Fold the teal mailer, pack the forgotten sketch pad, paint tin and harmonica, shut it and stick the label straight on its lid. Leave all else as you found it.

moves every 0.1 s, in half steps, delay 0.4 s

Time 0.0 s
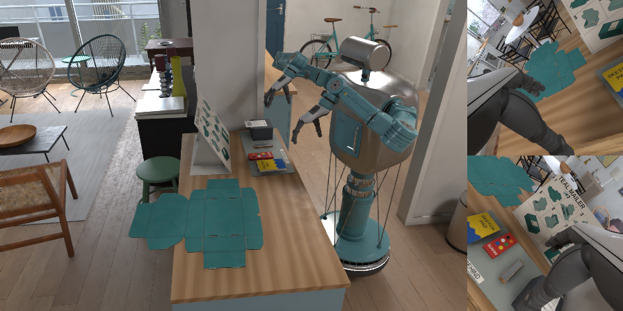C530 R546660647500600500406500465096t515488623i521606624m504606625e558630726 L565660556500600500594500535096t515512623i521394624m504394625e633637512

hold
R500494500e496508496 L501494501e494506503
R503478500e490514487 L501478501e487512507
R503462500e490508482 L503460500e484506513
R501454501e494502480 L503454500e484500516
R500456500e496498482 L500458500e486496517
R499468499e499502482 L497468500e487500518
R496484499e496516482 L496484499e486510517
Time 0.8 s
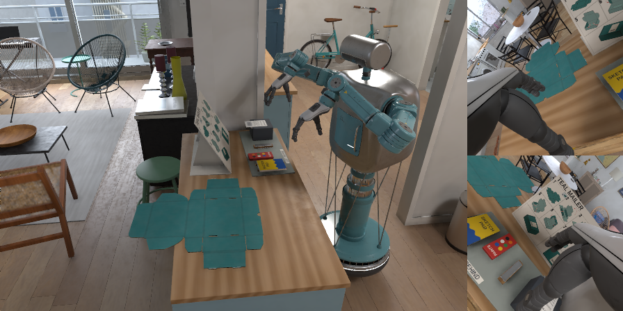C530 R546655647500600500406500465096t515488623i521606624m504606625e557632723 L565655556500600500594500535096t515512623i521394624m504394625e631639514

Re494520486 Le489518511
hold
R500500500
L501498501
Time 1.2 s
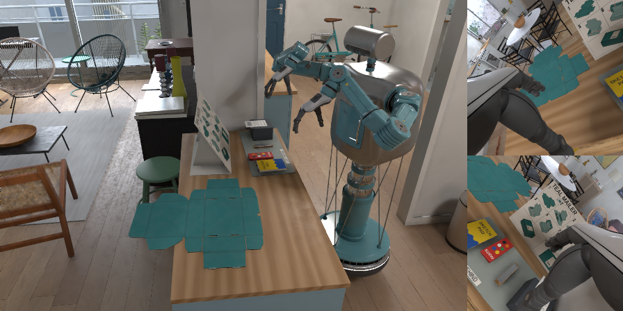C530 R546648647500600500406500465096t515488623i521606624m504606625e556633719 L565648556500600500594500535096t515512623i521394624m504394625e628639517

hold
B500502500
B501506499
B503511497
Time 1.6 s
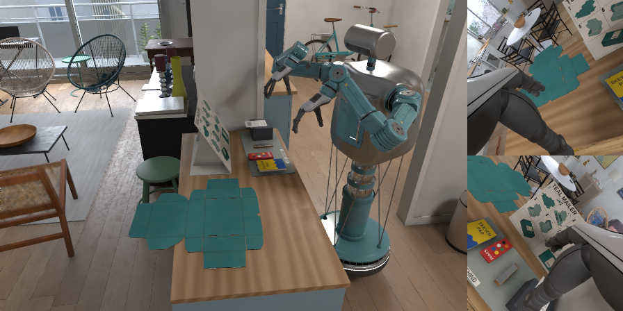C530 R546648647500600500406500465096t515488623i521606624m504606625e555634719 L565648556500600500594500535096t515512623i521394624m504394625e627641518

B504517495
B506522494
B507528493
B508533492
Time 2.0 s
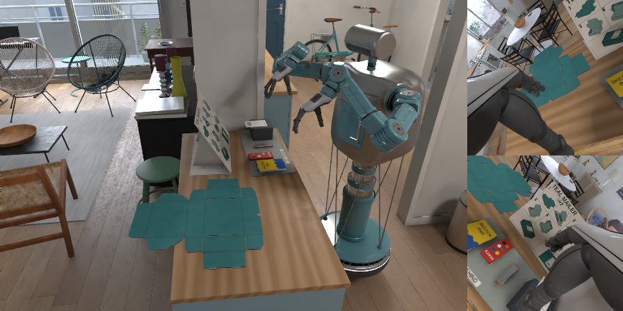C530 R546648645500600500406500466096t515488623i521606624m504606625e556634716 L565648554500600500594500534096t515512623i521394624m504394625e627641515

B509538491
B510542490
B511546489
B513550488
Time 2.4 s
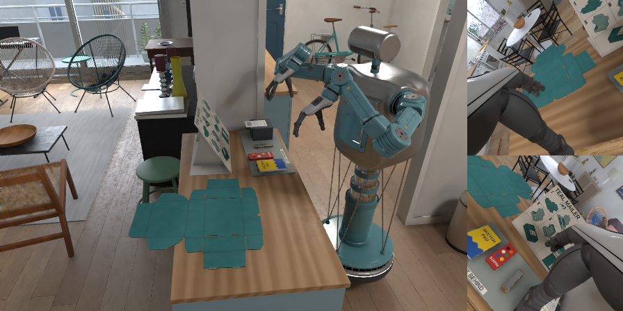C530 R547648635500600500405500468096t515488623i521606624m504606625e559634706 L564648544500600500595500532096t515512623i521394624m504394625e625641504

B514554486
B514557485
B515560485
B516563485
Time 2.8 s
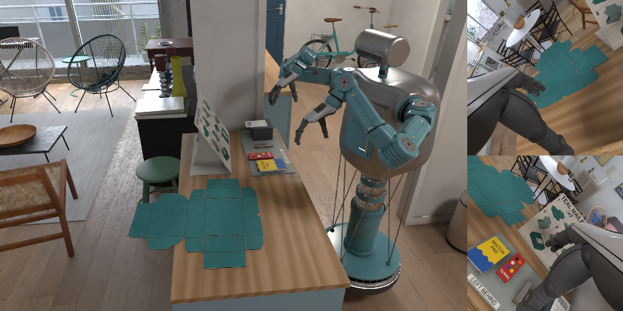C530 R550648618500600500404500471096t515488623i521606624m504606625e564634689 L563648526500600500596500529096t515512623i521394624m504394625e623641484

B517565484
B517567484
B517568483
B517568483
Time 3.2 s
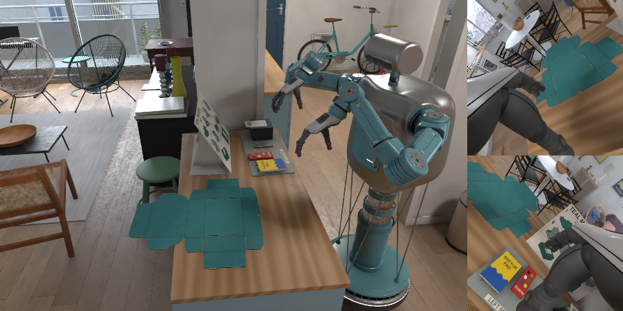C530 R551648596500600500403500475096t515488623i521606624m504606625e569634666 L561648503500600500597500525096t515512623i521394624m504394625e618641459

B517568483
B517569483
B518569483
B517567483
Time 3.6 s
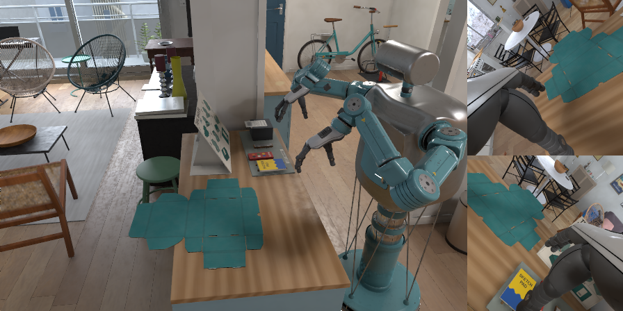C530 R552648570500600500402500481096t515488623i521606624m504606625e573634639 L556648478500600500598500519096t515512623i521394624m504394625e612641430

B517565484
B516564484
B515562485
B515559486
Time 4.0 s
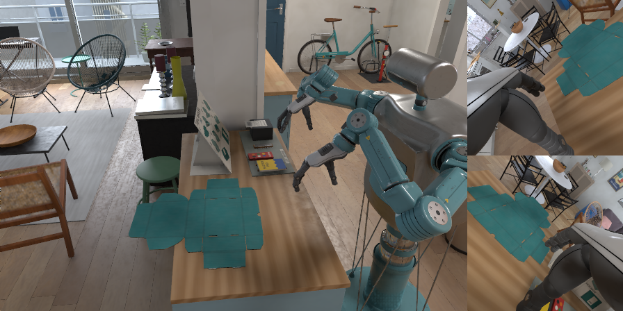C530 R551648544500600500401500486096t515488623i521606624m504606625e576634613 L551648452500600500599500514096t515512623i521394624m504394625e603641401

B514556486
B513552487
B512549488
B511545489
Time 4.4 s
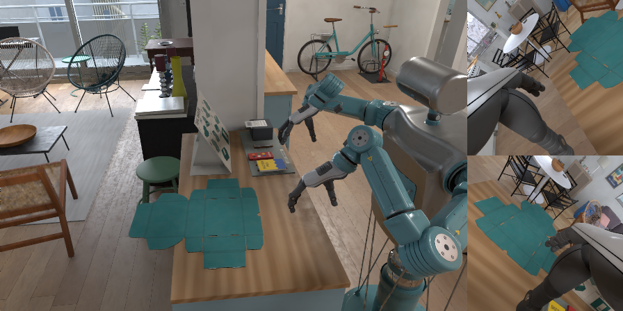C530 R550648521500600500400500491096t515488623i521606624m504606625e577634588 L545648428500600500600500509096t515512623i521394624m504394625e595641376

B510540490
B509535491
B508530492
B506525494
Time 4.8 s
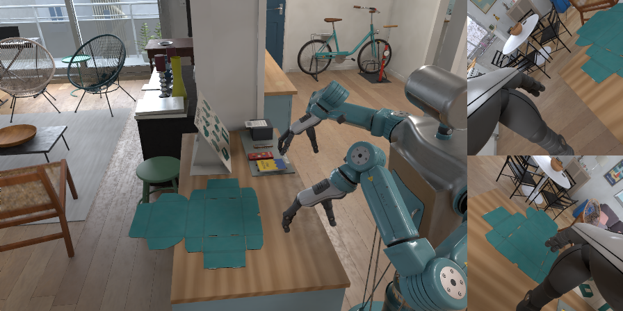C530 R547648503500600500400500494096t515488623i521606624m504606625e578634568 L539648410500600500600500505096t515512623i521394624m504394625e587641356

B505520495
B503515496
B502510498
hold
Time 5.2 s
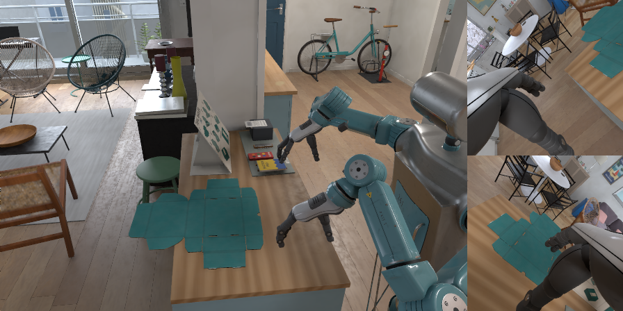C530 R545648491500600500400500497096t515488623i521606624m504606625e578634556 L535648399500600500600500503096t515512623i521394624m504394625e581641343

B500502497
B500506490
L500500500 B500511483
B501516476
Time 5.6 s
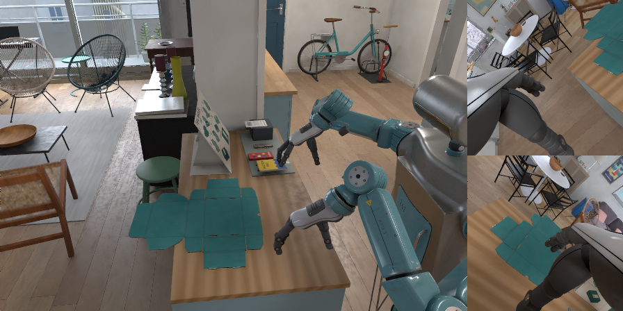C530 R545648487500600500400500498096t515488623i521606624m504606625e578634552 L533648395500600500600500502096t515512623i521394624m504394625e580641339

B501520469
B501524463
B501528457
B502532450
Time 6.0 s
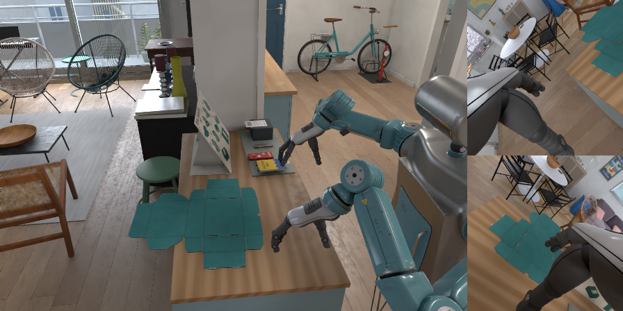C530 R547648488500600500400500503096t515488623i521606624m504606625e583634551 L531648397500600500600500497096t515512623i521394624m504394625e574641339

B502535444
B502539440
B503542436
B503544431
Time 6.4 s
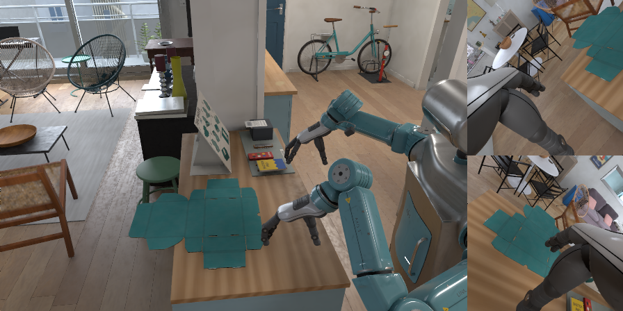C530 R553648490500600500401500516096t515488623i521606624m504606625e597634548 L525648402500600500599500484096t515512623i521394624m504394625e560641338

B504546428
B504548425
B504549422
B504550420
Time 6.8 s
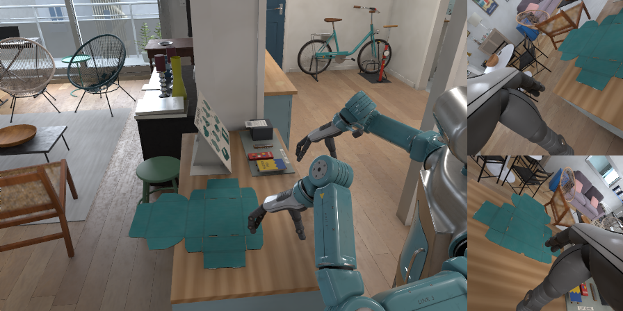C530 R563648491500600500406500535096t515488623i521606624m504606625e617634539 L517648410500600500594500465096t515512623i521394624m504394625e539641341

B504551420
B504552419
B504552419
B504551420
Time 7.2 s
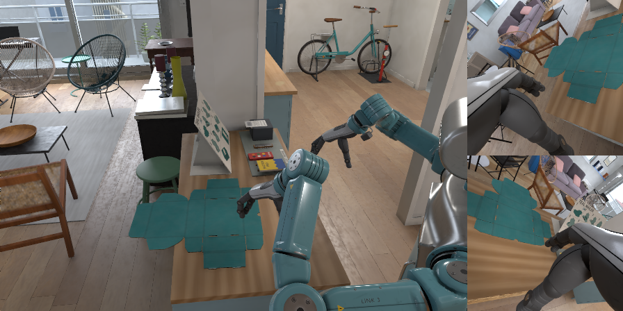C530 R574648490500600500418500557096t515488623i521606624m504606625e639634523 L511648423500600500582500443096t515512623i521394624m504394625e515641350

B504550422
B504549423
B504547426
B504545430
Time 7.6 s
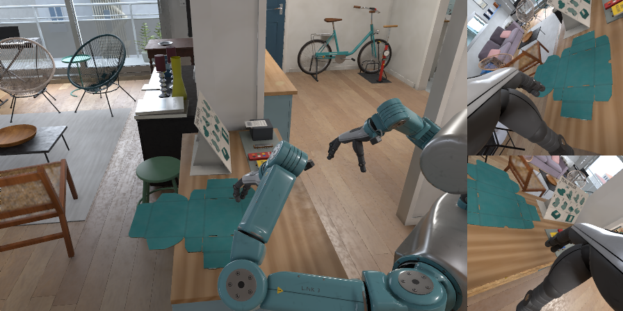C530 R586648486500600500435500576096t515488623i521606624m504606625e656634502 L507648436500600500565500424096t515512623i521394624m504394625e493641365

B503543433
B502540437
B502536443
B502533448
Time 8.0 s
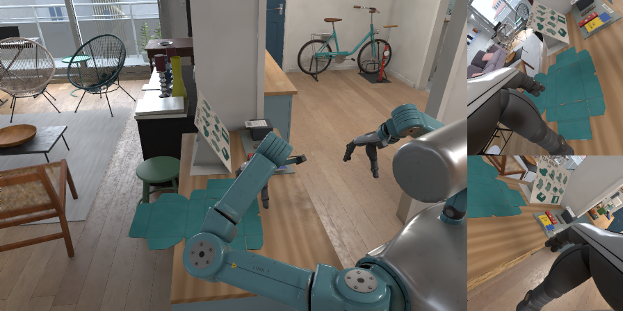C530 R595648480500600500454500589096t515488623i521606624m504606625e667634479 L507648450500600500546500411096t515512623i521394624m504394625e476641384

B502530453
B501526459
B501522466
B501517473
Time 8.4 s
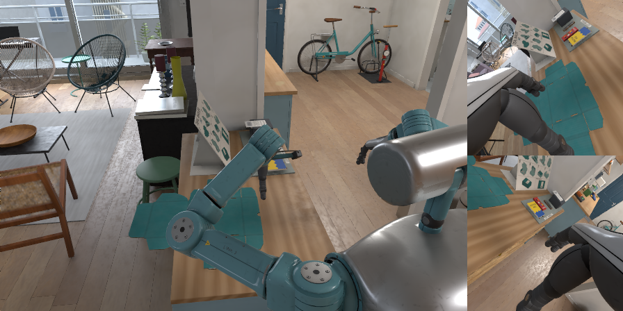C530 R601648473500600500471500596096t515488623i521606624m504606625e672634459 L509648460500600500529500404096t515512623i521394624m504394625e467641401

B500513480
B500508487
B500504494
B500504498
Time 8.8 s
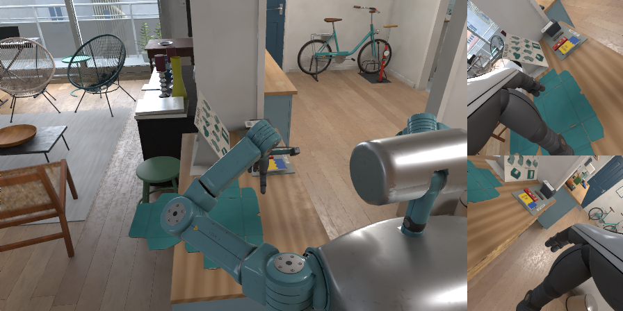C530 R604648469500600500482500598096t515488623i521606624m504606625e673634447 L511648466500600500518500402096t515512623i521394624m504394625e463641412

B500509499
B501517498
B501526496
B501534494
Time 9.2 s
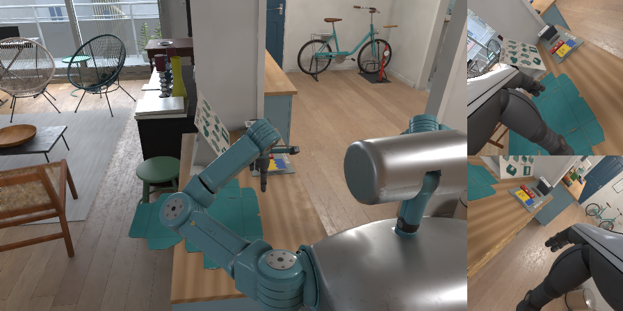C530 R604648468500600500485500599096t515488623i521606624m504606625e672634444 L511648468500600500515500401096t515512623i521394624m504394625e461641414

B502541493
B503548493
B503554492
B502558491
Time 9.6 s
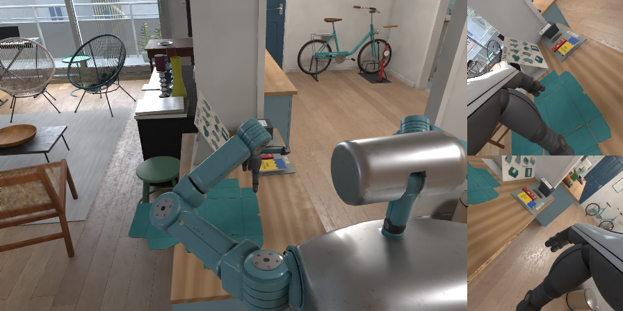C530 R595648467500600500486500599096t515488623i521606624m504606625e663634442 L502648467500600500514500401096t515512623i521394624m504394625e451641414

B503561490
B503564489
B503567489
B503568489
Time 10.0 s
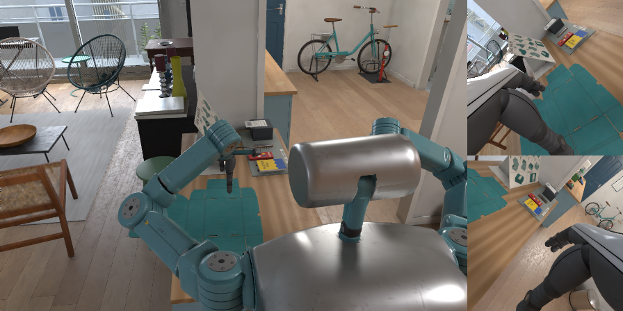C530 R574648464500600500488500599096t515488623i521606624m504606625e641634437 L481648467500600500512500401096t515512623i521394624m504394625e429641415

B504568490
B504566490
B503564490
B503562490
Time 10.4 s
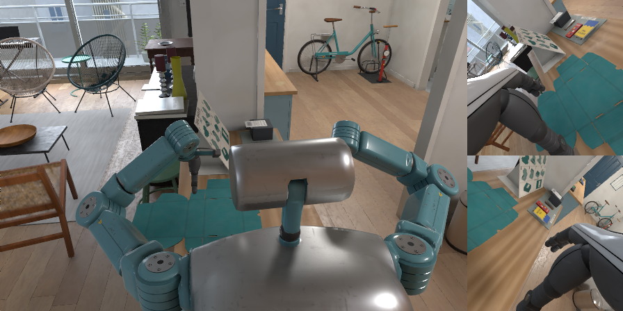C530 R548648460500600500492500600096t515488623i521606624m504606625e614634432 L455648466500600500508500400096t515512623i521394624m504394625e402641417

B503558491
B502552491
B502546492
B502540494
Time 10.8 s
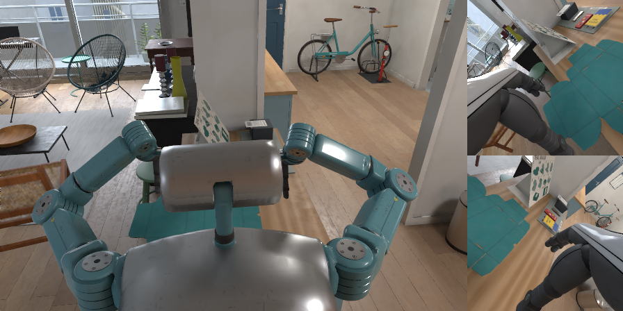C530 R522648459500600500495500600096t515488623i521606624m504606625e588634428 L430648467500600500505500400096t515512623i521394624m504394625e375641420

B502534495
B501526496
B501518497
B500509498
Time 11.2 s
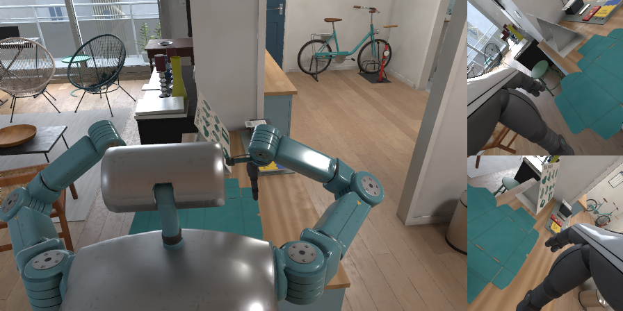C530 R503648458500600500497500600096t515488623i521606624m504606625e568634425 L411648469500600500503500400096t515512623i521394624m504394625e355641422

hold
hold
hold
hold
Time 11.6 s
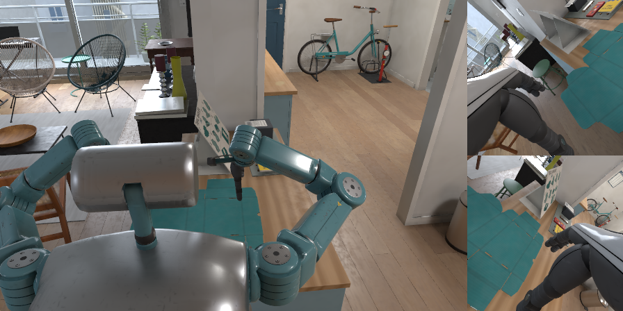C530 R495648457500600500498500600096t515488623i521606624m504606625e560634424 L403648469500600500502500400096t515512623i521394624m504394625e347641423

hold
hold
hold
R520540525500498511500e541516465 L504548479503496477500e463534466
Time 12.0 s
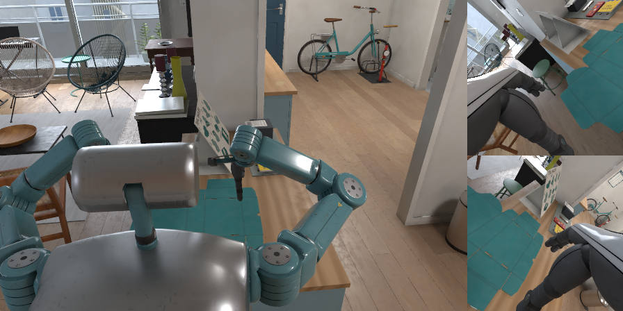C530 R496648457500600500498500600096t515488623i521606624m504606625e561634424 L404648469500600500502500400096t515512623i521394624m504394625e347641423

R540578551501496521500e572544434 L510594459507490453500e431576425
R549594561501494524500e566564425 L513614448506488443500e424590398
R549594561503494525500e551564429 L513612451506490443500
R549596561503494525500e541552434 L510616467507490445500
R549594561503494525500 L508620480507490445500
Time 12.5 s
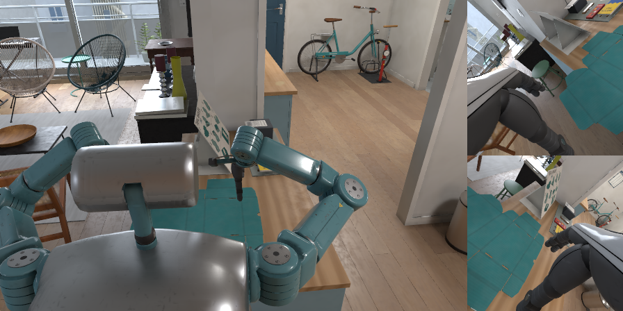C530 R499654461495600500497500600096t515488623i521606624m504606625e568639418 L405655467511599502504501400096t515512623i521394624m504394625e340649416

R548590559501494524500 L508618472506490446500
R544584555501496521500 L508612458506490452500
R540580551503496520500 L513594448507492453500
R538578550503496520500 L518574442508492452500e503534415
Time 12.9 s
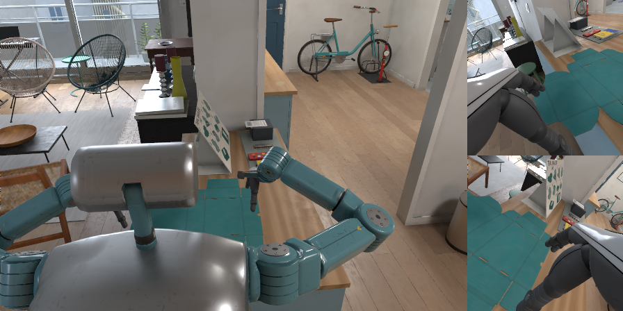C530 R508674474476597500493498600096t515488623i521606624m504606625e577650404 L409679459550586510514503401096t515512623i521394624m504394625e327663390

R535574547501498518500 L523564441510490453500e520554409
R525572545501498513500 L523560452511490452500e552590391
R516570544501498507500 L517562466513490451500
R506566542 L511564475513488451500
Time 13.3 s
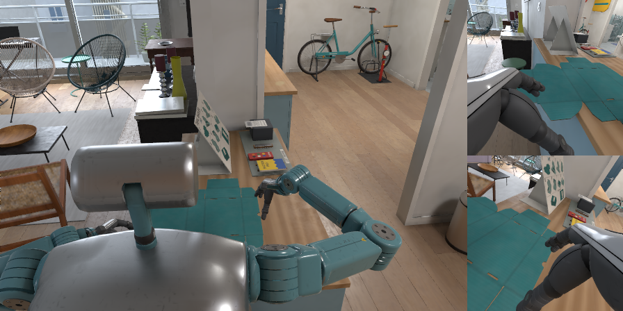C530 R516692485461592499489496599096t515488623i521606624m504606625e577657400 L412700450577561518521502402096t515512623i521394624m504394625e324669369

R500556537 L513564479513486451500
R499534521 L517566483510484448500
L520566486509484443500
L520564492506484443500
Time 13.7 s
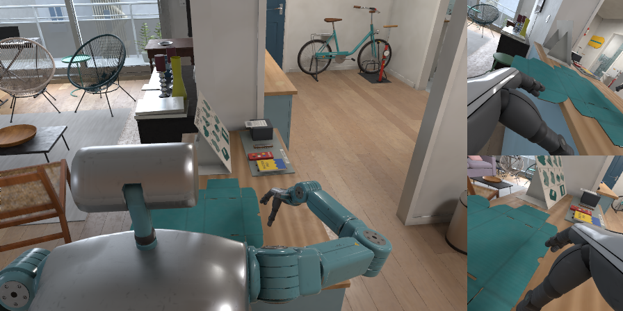C530 R521707495453588499488495599096t515488623i521606624m504606625e571664405 L417712441592528528529501404096t515512623i521394624m504394625e341689345

L517556497504484451500
L510532501501490470500
hold
L500500500
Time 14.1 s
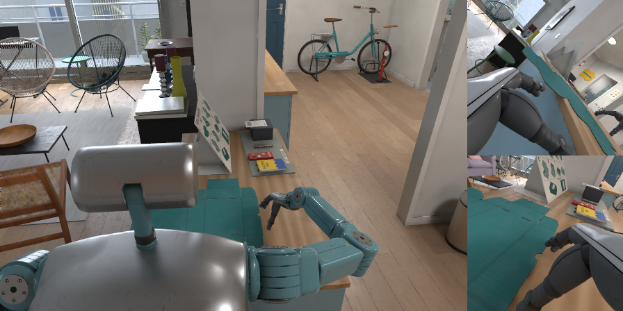C530 R521713499453588499488495599096t515488623i521606624m504606625e569667407 L420725438591488540539494408096t515512623i521394624m504394625e370703335

hold
R500502500
R499514499
R497524500
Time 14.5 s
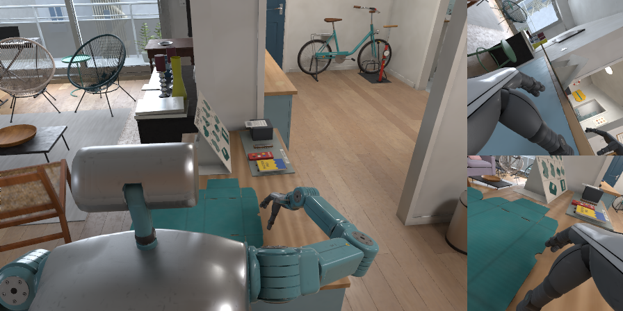C530 R521713499453588499488495599096t515488623i521606624m504606625e569666407 L422730438585471545543487411096t515512623i521394624m504394625e377706336

R494524500
R492520500
R479512499
R466510497e493500507
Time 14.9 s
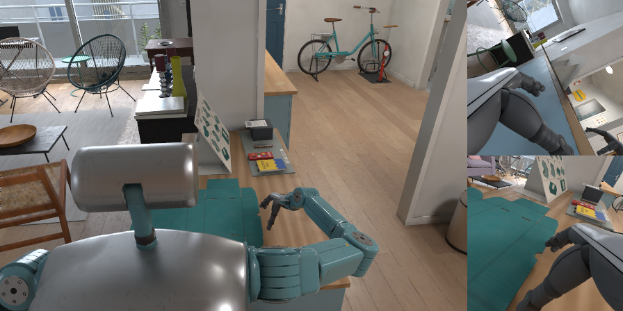C530 R521715499453588499488495599096t515488623i521606624m504606625e568668407 L422730438585472545543487410096t515512623i521394624m504394625e377706336

R458508497e492500511
R455508494e490504510
R456506496m499498501
R462502496 L499500513
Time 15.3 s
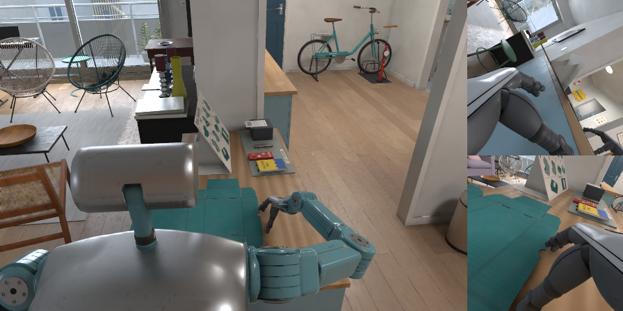C530 R518717499453588500488494599096t515487623i521606624m504607625e567668408 L422730438585472545543487410096t515512623i521394624m504394625e377706336

R479490496t500501500m500497501 L500500559
R489482494497500506500 L501498603
R477480483499502521500 L503496622e513524603
R456488465497502537500m500501500 L503498624
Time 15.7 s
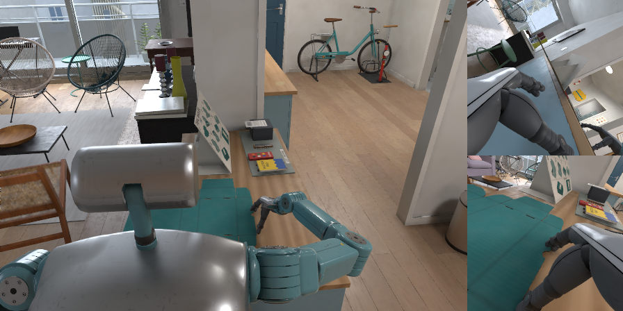C530 R509717499453588500488494599096t515487623i521606624m504608625e565669410 L422730438585472545543487410096t515512623i521394624m504394625e377706337

R445492456499502544500m500501500 L503498624
R442494456500502545500 L501498612
R443494458500502545500 L501498566
R442496456497502542500
